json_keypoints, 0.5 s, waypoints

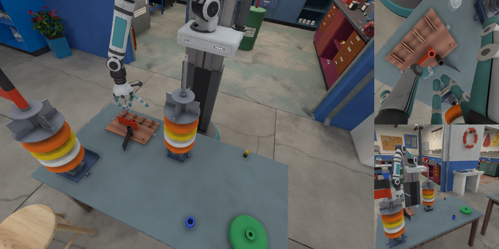R 484 -266 213, 10 15 -98, 99 -10 9, 18, tips 0 -17 146, 113 -37 129, 10 14 147, -10 14 147, -111 -36 131. Base. Camera 1075 279 913, -64 -19 -74, -37 93 8
{"arm": {"points": [471.6, -283.8, 331.2, 465.3, -263.7, 211.5, 503.1, -267.6, 215.0], "thumb": [0.0, -16.8, 146.5], "index": [112.9, -36.5, 129.0], "middle": [10.0, 14.1, 146.7], "ring": [-10.0, 13.9, 146.6], "little": [-111.3, -36.1, 130.7]}, "base": [0.0, 0.0, 0.000]}

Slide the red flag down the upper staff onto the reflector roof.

{"arm": {"points": [475.0, -334.7, 227.6, 456.3, -310.2, 110.1, 494.6, -310.1, 110.3], "thumb": [0.0, -17.0, 146.5], "index": [113.5, -36.6, 128.4], "middle": [10.7, 14.9, 146.3], "ring": [-10.6, 14.7, 146.1], "little": [-113.4, -36.9, 128.5]}}
